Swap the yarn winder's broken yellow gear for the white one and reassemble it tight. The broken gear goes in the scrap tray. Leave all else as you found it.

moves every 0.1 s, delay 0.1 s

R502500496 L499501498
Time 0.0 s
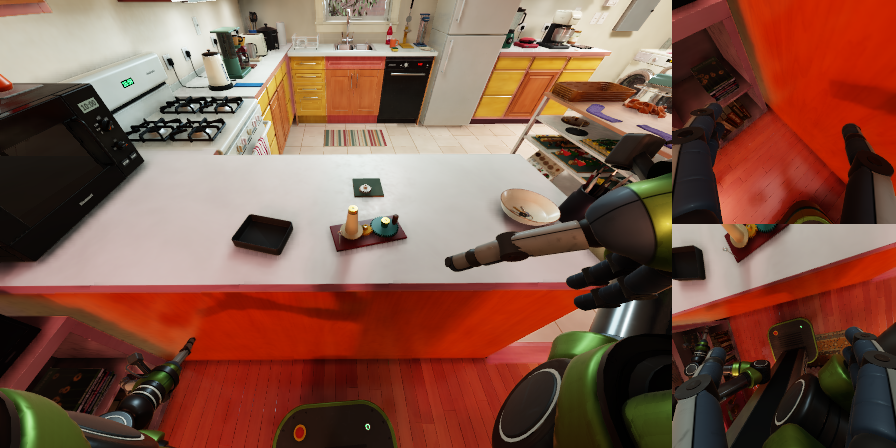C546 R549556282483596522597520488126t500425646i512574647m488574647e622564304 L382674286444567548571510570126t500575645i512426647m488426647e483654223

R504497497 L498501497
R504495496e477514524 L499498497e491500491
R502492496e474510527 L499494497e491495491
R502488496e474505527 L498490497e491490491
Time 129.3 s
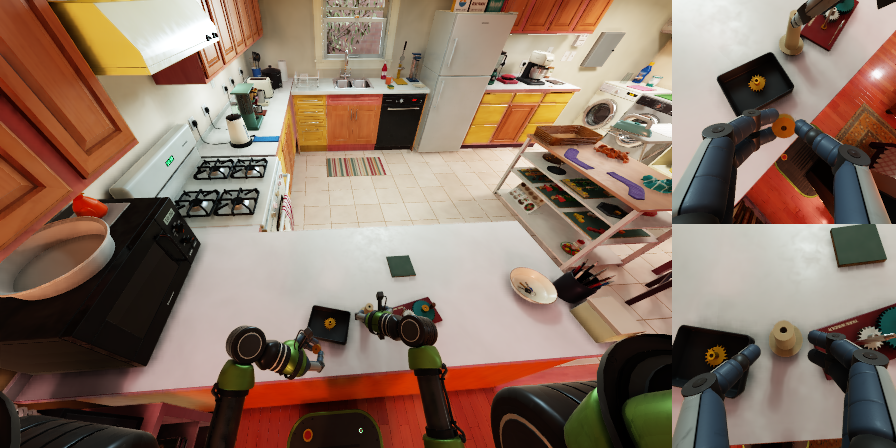C546 R531697331496582557600500507052t500465646i512534647m488534647e559658212 L485685299542582539570498428016t500519645i512486645m488486645e443657203

hold
hold
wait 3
R501507503
R500513508500499500500
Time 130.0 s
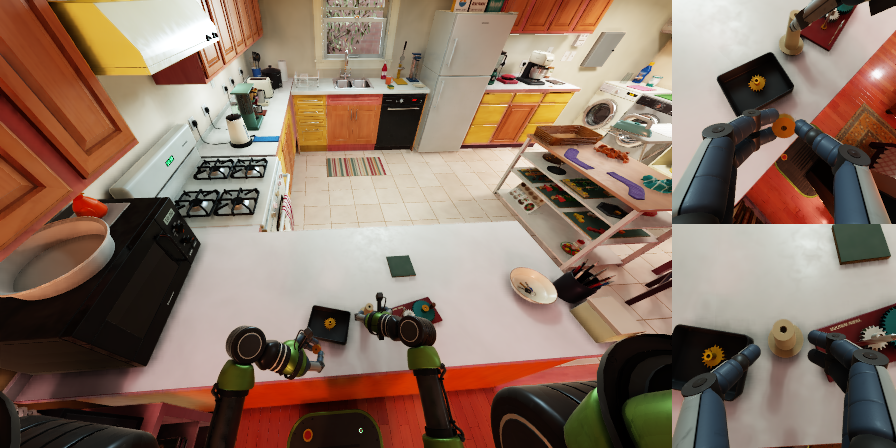C546 R531698331496582557600500506052t500465646i512534647m488534647e559658212 L485685299542582539570498428016t500519645i512486645m488486645e443657203

R500519512
R500520513 Lt500490496m500507497
R501519511
R501515509
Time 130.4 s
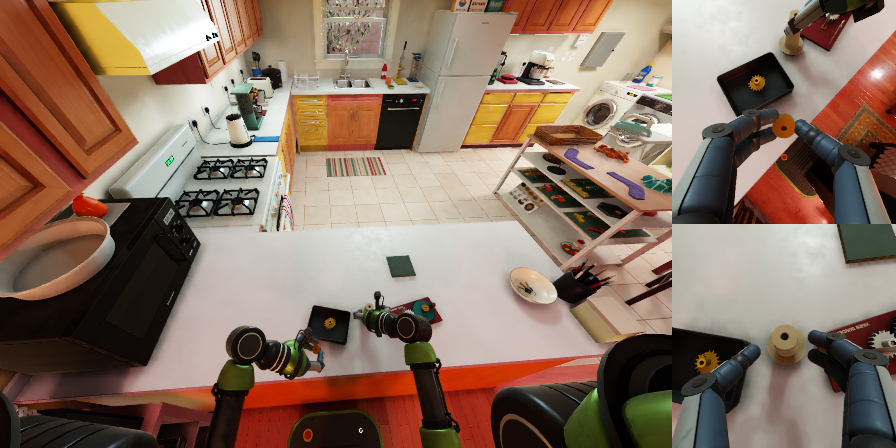C546 R530704335496582557600500507052t500465646i512534647m488534647e558660217 L485685299542582539570498428016t500518645i512486645m488486645e443657203

R502509505
R502505502
hold
hold
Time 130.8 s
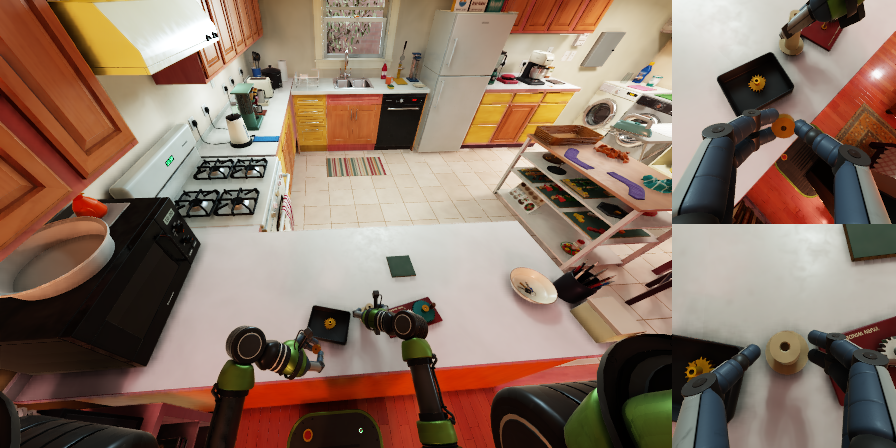C546 R530707337496582557600500507052t500465646i512534647m488534647e558660218 L485685298542582539570498428015t500518645i512486645m488486645e443657203

hold
Rt500506500i500495500m500495500
hold
Rt500506500i500495500m500495500
Rt500506500i500495500m500495500
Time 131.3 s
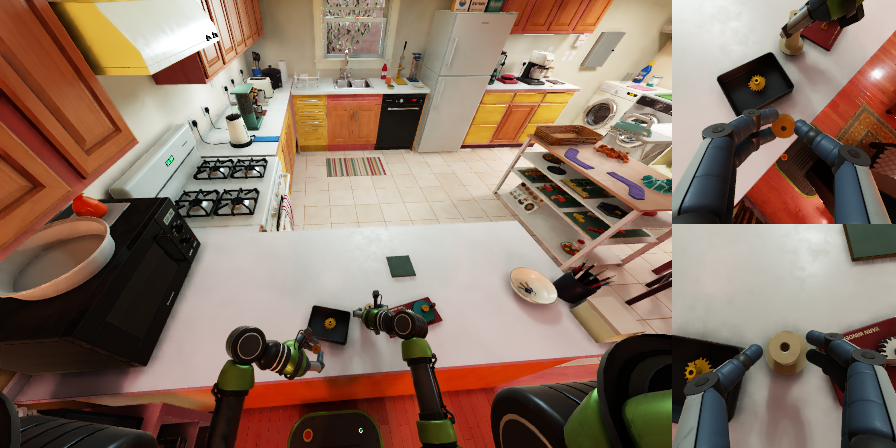C546 R530707337496582557600500507044t500470646i512531647m488530647e558660219 L485685298542582539570498428015t500518645i512486645m488486645e443657203

Rt500506500i500495500m500494500
Rt500506500i500495500m500494500
Rt500506500i500495500m500494500
Rt500506500i500495500m500494500
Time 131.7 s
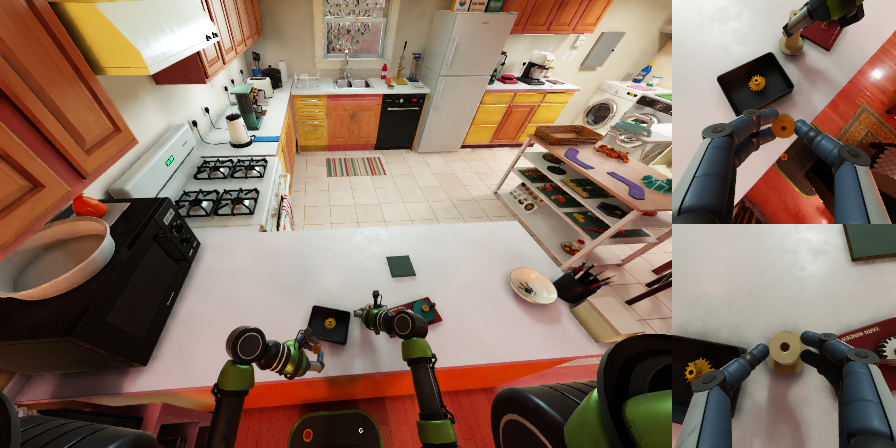C546 R530707337496582557600500507031t500477646i512525647m488524647e558660219 L485685299542582539570498428015t500518645i512486645m488486645e443657203

Rt500502500i500495500m500498500
Rt500501499i500495500m500499499
Rt500504499i500499500m500497499
Rt500509497i500496498m500493498
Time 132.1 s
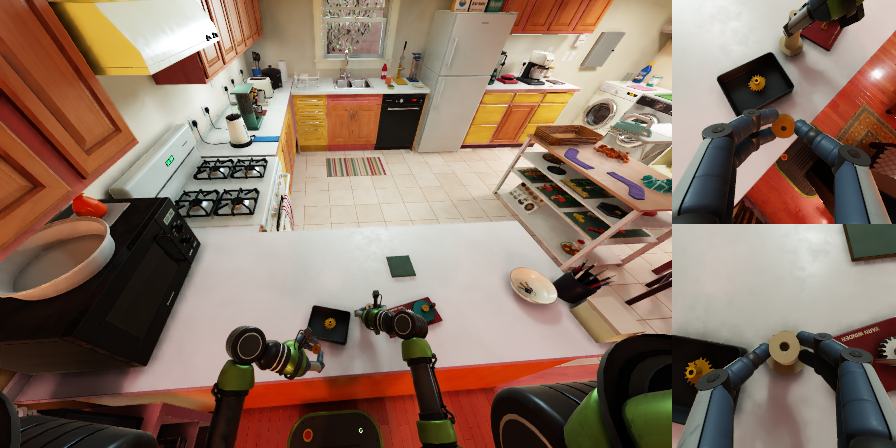C546 R530707337496582557600500507027t500478646i512521647m488523647e558660219 L485685299542582539570498428015t500518645i512486645m488486645e443657203

Rt500514495i500493497m500490497
Rt500516494i500490496m500488496
R502494499t500514495
R502483499
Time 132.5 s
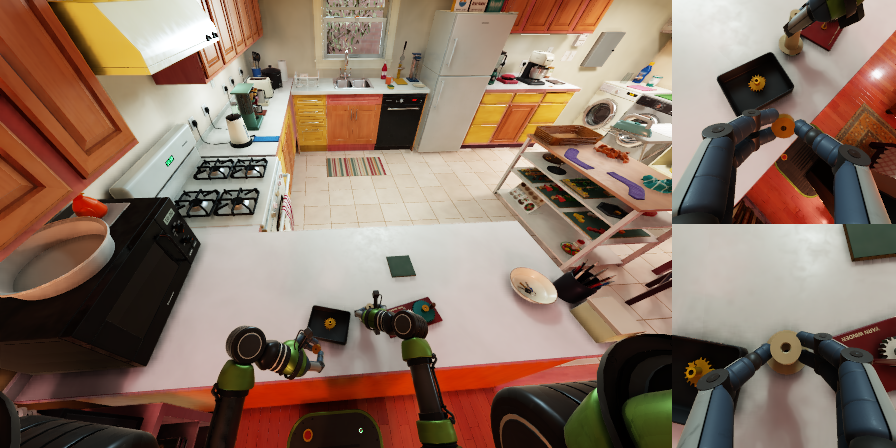C546 R530707337496582557600500507024t500481645i512521646m488522647e558660219 L485685299542582539570498428015t500518645i512486645m488486645e443657203

R502467499i500490497
R502452499
R503443499
R506441498
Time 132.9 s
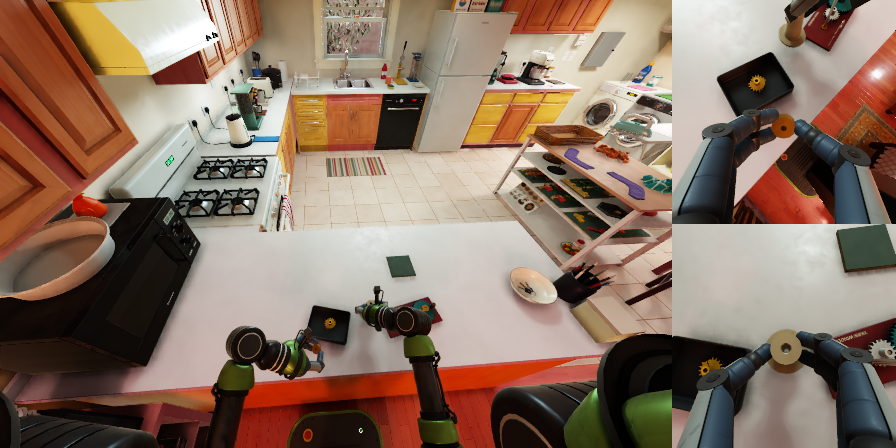C546 R530694337496582557600500507024t500481645i512521646m488522647e558660220 L485685298542582539570498428015t500518645i512486645m488486645e443657203

R514447497
R525456496
R539469495
R552482493
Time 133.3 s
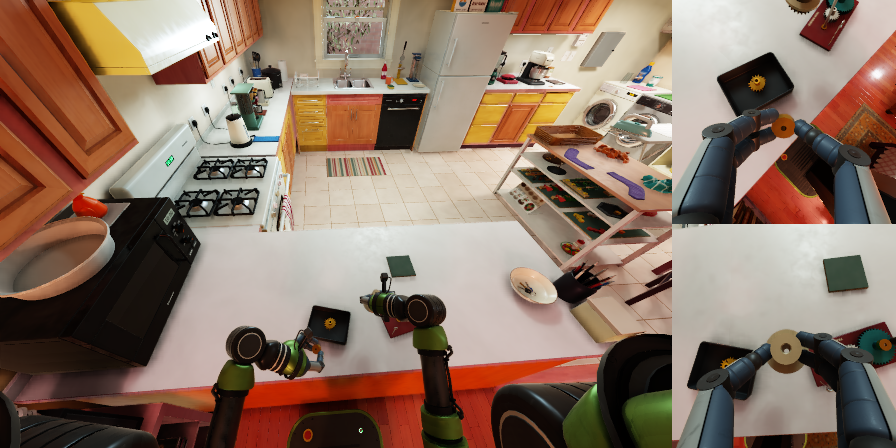C546 R535676337496582557600500507024t500481645i512521646m488522647e556661223 L485685298542582539570498428015t500518645i512486645m488486645e443657203

R559493492
R560499492
R550504493
R534509495
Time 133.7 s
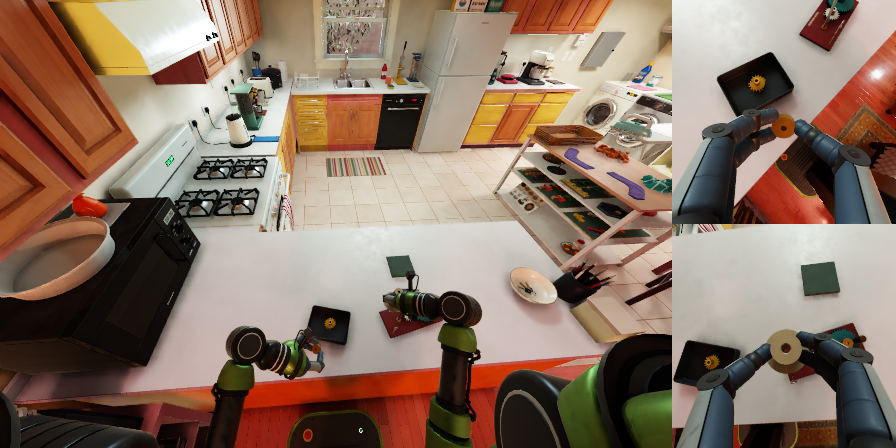C546 R554673334495582557600500508024t500481645i512521646m488522647e551662227 L485685298542582539570498428015t500518645i512486645m488486645e443657203

R518511497
R508507498
R504504498
hold
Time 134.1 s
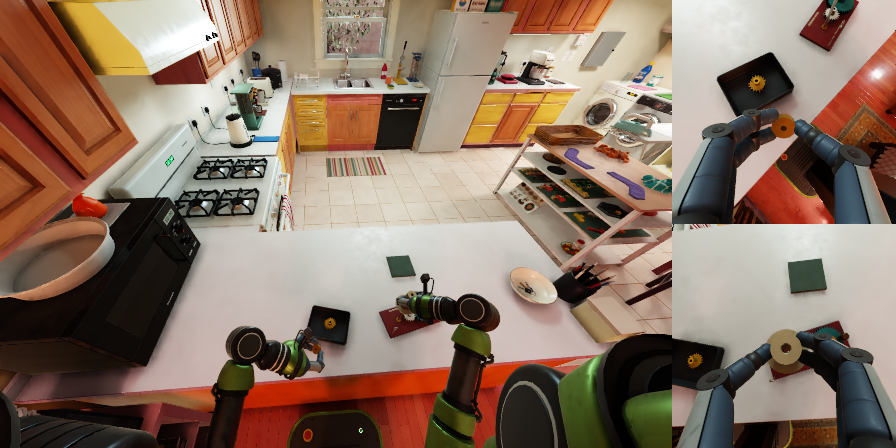C546 R560675334496582557600500508024t500481645i512521646m488522647e550662228 L485685298542582539570498428015t500518645i512486645m488486645e443657203

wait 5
R502501498
R503503497
R503505496500501500500
R503506496
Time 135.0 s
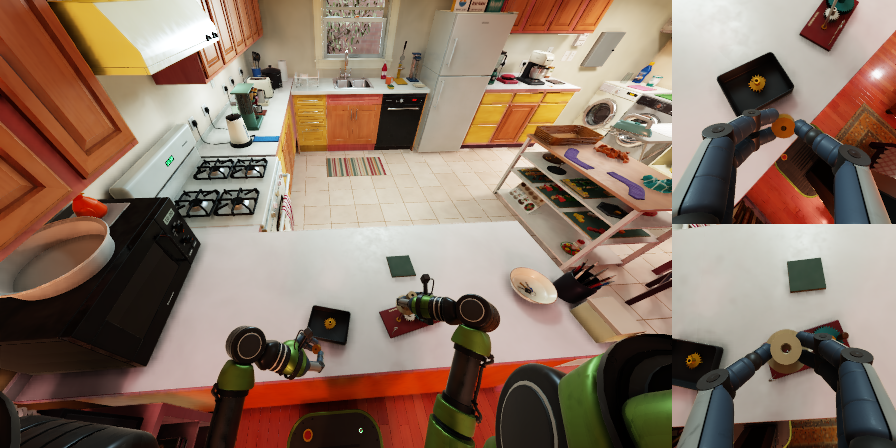C546 R560676333496582557600500507024t500481645i512521646m488522647e550662227 L485685298542582539570498428015t500518645i512486645m488486645e443657203

R502506497
R502507498
R502507498
R502507498
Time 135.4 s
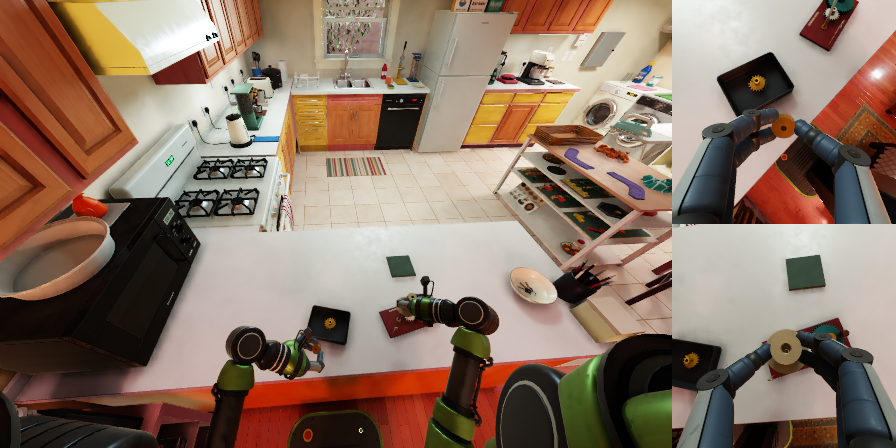C546 R560678333497582557600500506024t500481645i512521646m488522647e549661226 L485685298542582539570498428015t500518645i512486645m488486645e443657203

R502506499
hold
R502502499
hold
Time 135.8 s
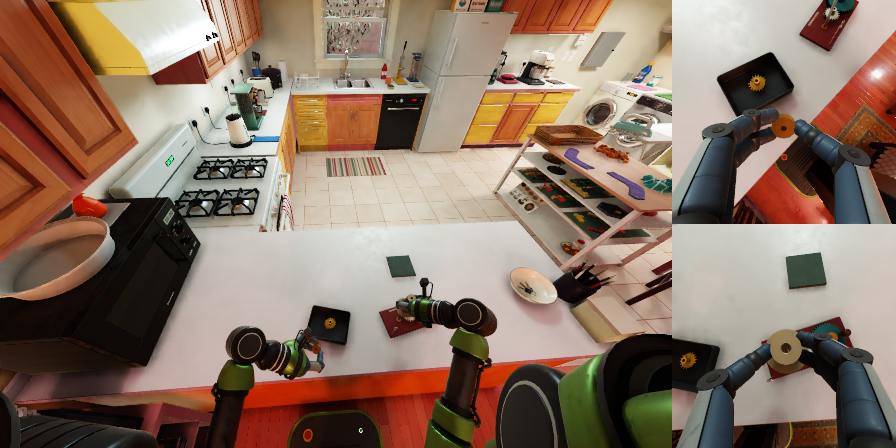C546 R560679333497582557600500507024t500481645i512521646m488522647e549661226 L485685298542582539570498428015t500518645i512486645m488486645e443657203

hold
R502509499
R502519499
R501530500
R501536500
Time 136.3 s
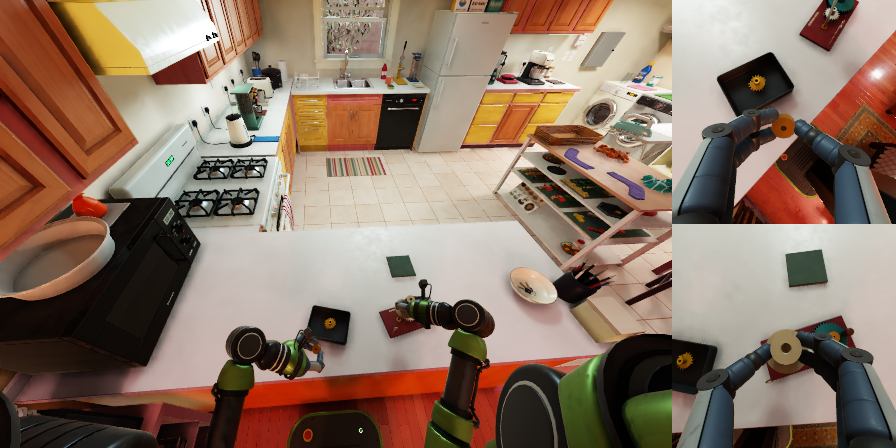C546 R560684333496582557600500506024t500481645i512521646m488522647e548661224 L485685298542582539570498428015t500518645i512486645m488486645e443657203

R500538500
R501537500
R501530500
R501523500
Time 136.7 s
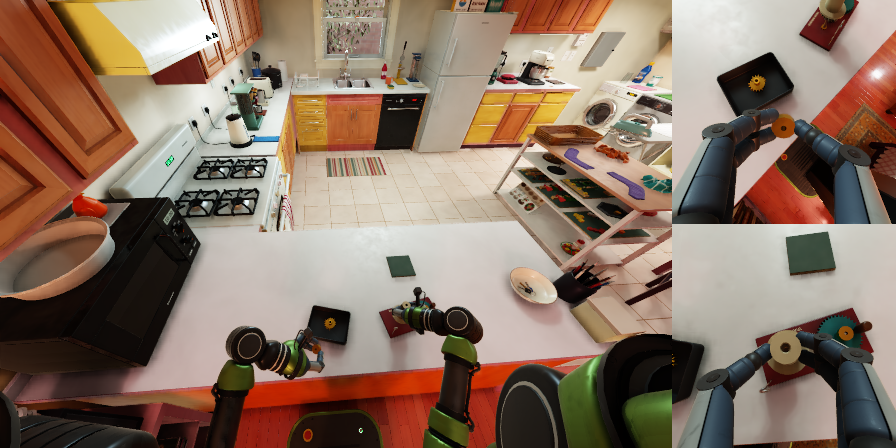C546 R560697334497582557600500506024t500481645i512521646m488522647e548661222 L485685298542582539570498428015t500518645i512486645m488486645e443657203

R501513499
R501506499501500501500
Rt500512496i500489496m500487496
hold
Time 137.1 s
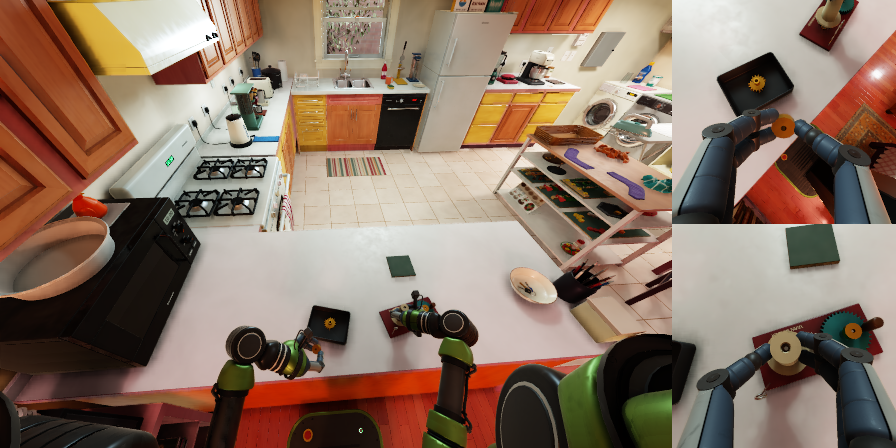C546 R560700334496582558600500506024t500481645i512521646m488522646e547660222 L485685299542582539570498428015t500518645i512486645m488486645e443657203

hold
R501503499
R501505499
R501507499
R501507499
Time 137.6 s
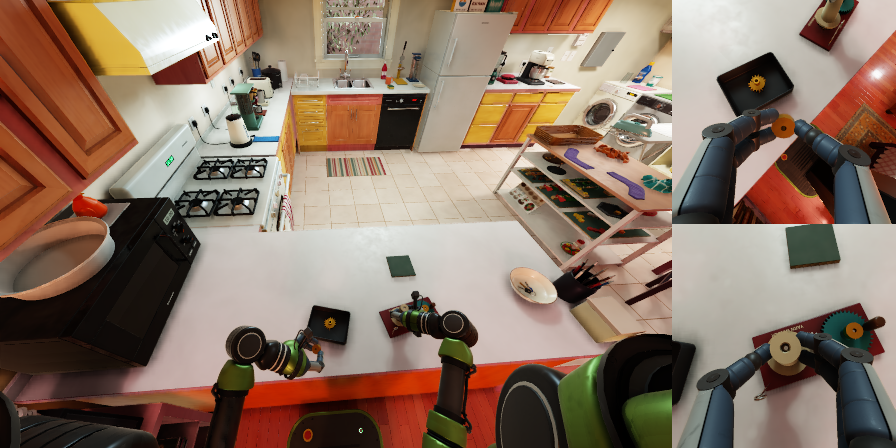C546 R560701334496582558600500506024t500481645i512521646m488522646e547660222 L485685299542582539570498428015t500518645i512486645m488486645e443657203

R501507499
R501507499
R501507499
hold
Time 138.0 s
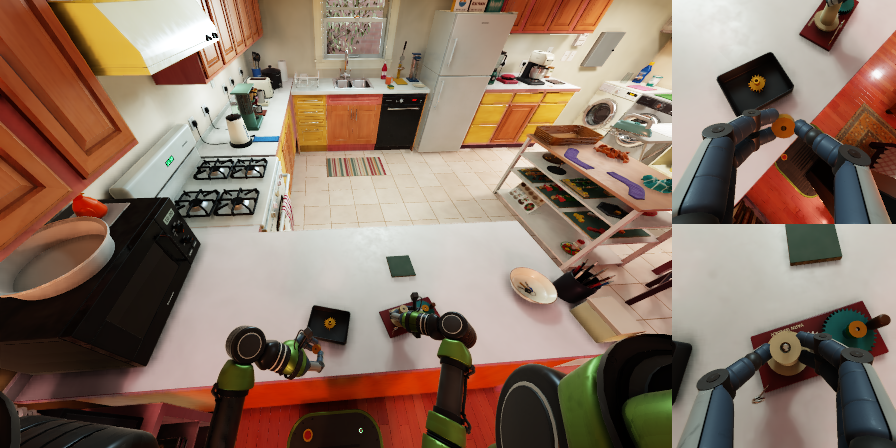C546 R560703334496582558600500506024t500481645i512521646m488522646e547660222 L485685299542582539570498428015t500518645i512486645m488486645e443657203

hold
hold
Rt500509497i500492497m500490497 L510501502498496500500
R501500499t500503499i500497499m500497499 L518501506496492501500
R501500498t500499500i500501500m500501500 L528501511494488501500
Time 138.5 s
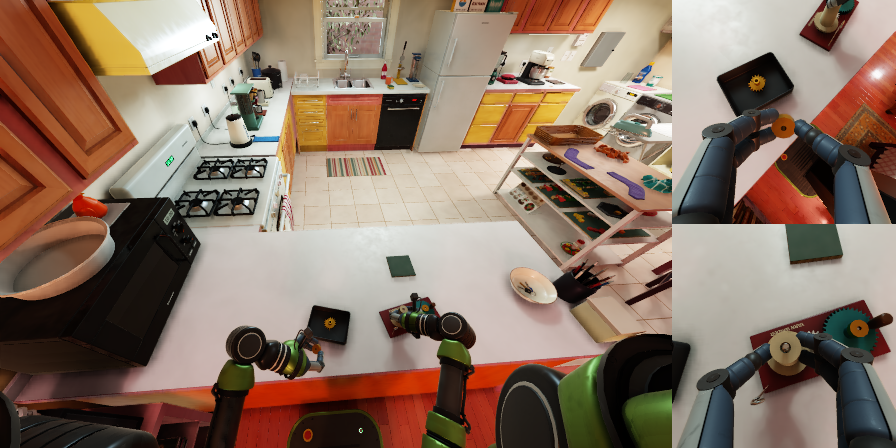C546 R560703334496582558600500506024t500481645i512521646m488523646e547660222 L486685299541582539572498430015t500518645i512486645m488486645e442658205

R502498497t500498500i500502500m500502500 L535502515492484502500
R502491492t500497500i500503500m500503500 L541502517491482502500
R504482486t500496500i500503500m500503500 L543501518490480502500
R507472482t500487500i500512500m500511500 L544501518490480501500
